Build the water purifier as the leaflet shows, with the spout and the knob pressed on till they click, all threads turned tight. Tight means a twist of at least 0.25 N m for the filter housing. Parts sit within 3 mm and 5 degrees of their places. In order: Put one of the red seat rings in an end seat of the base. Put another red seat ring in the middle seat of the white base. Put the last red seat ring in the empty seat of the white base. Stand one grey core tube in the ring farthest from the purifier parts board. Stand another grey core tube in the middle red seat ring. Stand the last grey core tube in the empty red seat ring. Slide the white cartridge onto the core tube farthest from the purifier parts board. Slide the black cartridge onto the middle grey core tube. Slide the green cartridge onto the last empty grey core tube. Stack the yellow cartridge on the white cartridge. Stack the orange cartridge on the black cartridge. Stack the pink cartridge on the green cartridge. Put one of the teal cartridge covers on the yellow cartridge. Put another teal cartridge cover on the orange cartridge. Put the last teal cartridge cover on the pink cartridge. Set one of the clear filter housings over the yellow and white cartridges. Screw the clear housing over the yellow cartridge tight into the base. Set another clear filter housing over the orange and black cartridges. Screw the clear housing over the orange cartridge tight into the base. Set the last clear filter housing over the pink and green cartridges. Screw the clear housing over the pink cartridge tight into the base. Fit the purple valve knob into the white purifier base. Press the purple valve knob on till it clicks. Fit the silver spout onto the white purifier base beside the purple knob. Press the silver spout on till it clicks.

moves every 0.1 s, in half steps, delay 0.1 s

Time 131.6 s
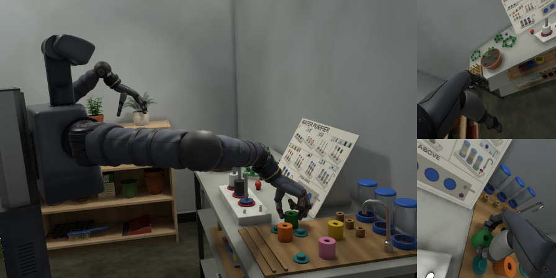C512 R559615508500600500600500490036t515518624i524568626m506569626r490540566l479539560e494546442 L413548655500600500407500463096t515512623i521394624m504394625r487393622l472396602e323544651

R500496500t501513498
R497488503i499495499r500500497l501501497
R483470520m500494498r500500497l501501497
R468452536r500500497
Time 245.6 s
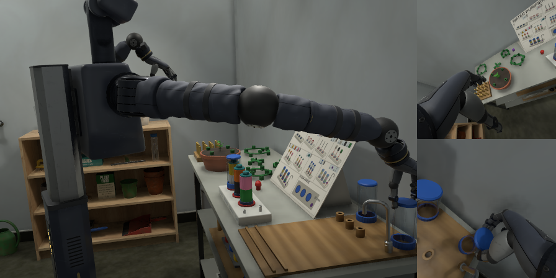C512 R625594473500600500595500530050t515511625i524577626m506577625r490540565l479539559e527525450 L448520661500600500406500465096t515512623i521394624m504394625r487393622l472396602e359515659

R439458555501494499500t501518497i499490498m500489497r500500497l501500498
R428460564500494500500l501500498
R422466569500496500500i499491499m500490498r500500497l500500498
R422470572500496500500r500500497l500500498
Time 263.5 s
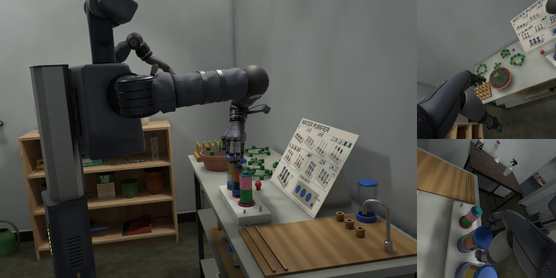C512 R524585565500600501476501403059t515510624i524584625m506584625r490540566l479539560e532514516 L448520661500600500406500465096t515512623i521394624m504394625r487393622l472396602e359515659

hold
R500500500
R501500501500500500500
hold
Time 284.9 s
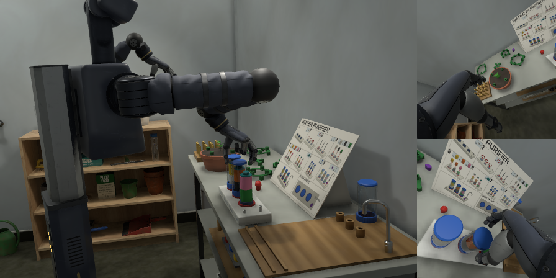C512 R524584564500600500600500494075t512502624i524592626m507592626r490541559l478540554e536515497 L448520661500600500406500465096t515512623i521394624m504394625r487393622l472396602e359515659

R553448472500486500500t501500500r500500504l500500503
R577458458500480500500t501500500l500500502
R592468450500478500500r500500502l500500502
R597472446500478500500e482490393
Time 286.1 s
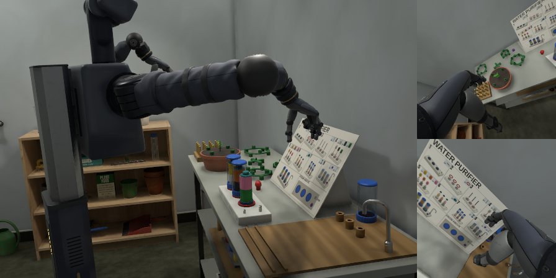C512 R577560536499600500594501535078t515500624i524593626m506593626r490540566l478539559e527508451 L448520661500600500406500465096t515512623i521394624m504394625r487393622l472396602e359515659

R596474449499478499500e499500499
R597472446500478497500e504498507
R597474446501476499500
R596482449501474499500
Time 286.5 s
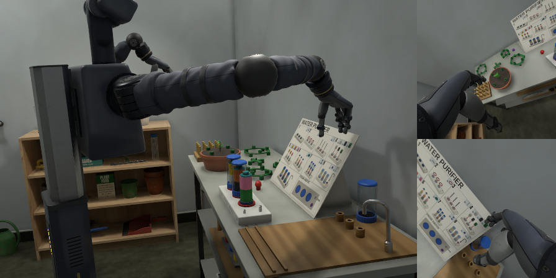C512 R597555525499600500587501550078t515500624i524593626m506593626r490540566l478539559e526508450 L448520661500600500406500465096t515512623i521394624m504394625r487393622l472396602e359516659

R589502453499476499500
R567536464499484499500
R541568477499492499500
R519586488
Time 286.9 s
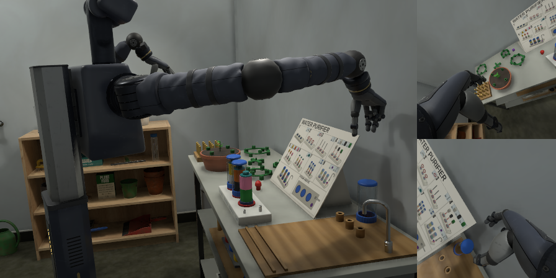C512 R615555516499600500578500563078t515500624i524593626m506593626r490540566l478539559e530511458 L448520661500600500406500465096t515512623i521394624m504394625r487393622l472396602e359516659

R504592496
R499592499e503528500
R499588499
R500576500
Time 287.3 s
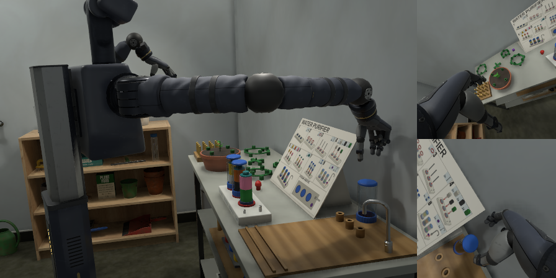C512 R617574514500600500577500564078t515500624i524593626m506593626r490540566l478539559e531519459 L448520661500600500406500465096t515512623i521394624m504394625r487393622l472396602e359515659

R500560500
R500530500
hold
hold
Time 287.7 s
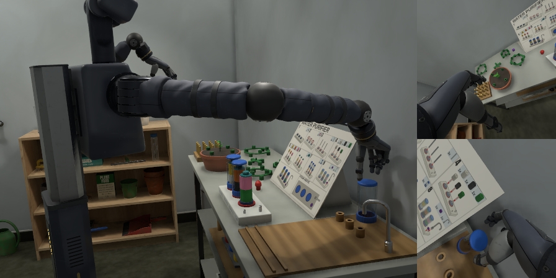C512 R618587514500600500577500564078t515500624i524593626m506593626r490540566l478539559e532524461 L449520661500600500406500465096t515512623i521394624m504394625r487393622l472396602e359515659

R500514500t500503500m500499499
R500528500t500506500i500496499m500496499
R500532500i500496500m500495500
R500526500t500506500i500495500m500495500
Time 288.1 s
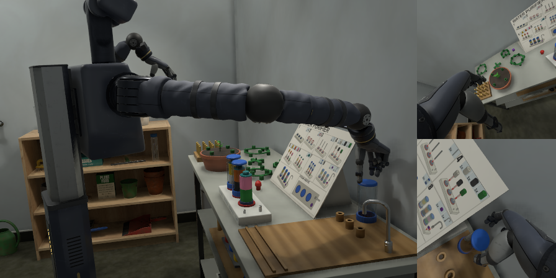C512 R617590514500600500577500564075t515503624i524592625m506592625r490540566l478539559e532525461 L448520661500600500406500465096t515512623i521394624m504394625r487393622l472396602e359515659

R500520500t500505500i500494500m500495500
R500510500t500505500m500495500
R500504500t500505500i500495500m500495500
Rt500505500i500495500m500495500
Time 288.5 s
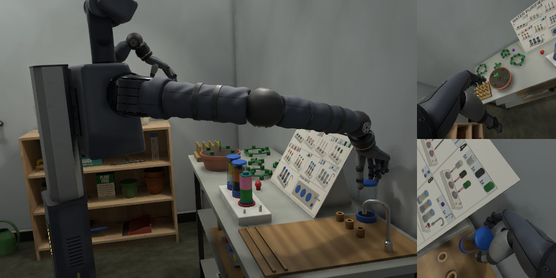C512 R618594514500600500577500564061t515509624i524585625m506586625r490540566l478539559e532527462 L448520661500600500406500465096t515512623i521394624m504394625r487393622l472396602e359515659

Rt500504500i500495500m500495500
Rt500504500i500495500m500495500
Rt500499500i500495500m500495500
Ri500500501m501500500
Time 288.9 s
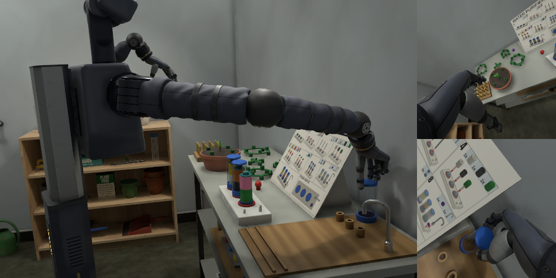C512 R618594514500600500577500564052t515513624i524580625m506580625r490540566l478539559e532527462 L448520661500600500406500465096t515512623i521394624m504394625r487393622l472396602e359515659

R500496500t501507500i500498500m500498500
R500488500t501516499i499496500m500496499r500500497l501500498
R499466499t501519497i499492498m499492498
R499444499i499491499r500500497l501500497
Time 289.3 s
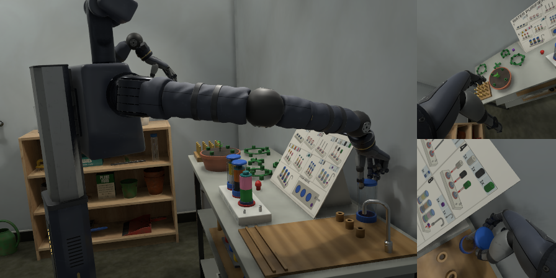C512 R618594515500600500577500564051t515513624i524579626m506580626r490540566l478539559e532527462 L448520661500600500406500465096t515512623i521394624m504394625r487393622l472396602e359515659

R500430500t501517497i499489498m500490497r500500497
R499428501m500490498l500500498e502466493
R500430500r500500497l500500498e499464493
R500430500r500500497l500500498
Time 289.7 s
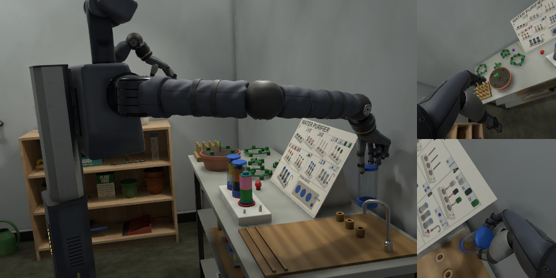C512 R618582514500600500577500564049t515515624i524578625m506579625r491540562l479539556e531521460 L448520661500600500406500465096t515512623i521394624m504394625r487393622l472396602e359515659

R500430500
R500428500t500518497i499491499r500501498l500501498
R500428500
R499430501
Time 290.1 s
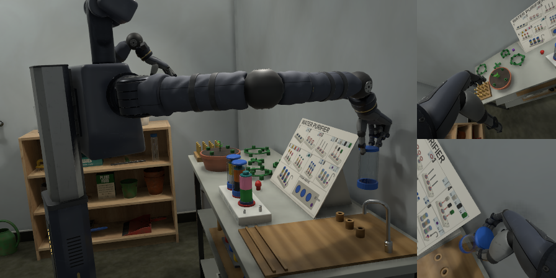C512 R618566514500600500577500564049t515514624i524578625m506579625r491540559l479540553e531515459 L448520661500600500406500465096t515512623i521394624m504394625r487393622l472396602e359515659

R499430501r499501498l500501498
R497430500e500468506
R493430501
R484432503r500502499l500501500
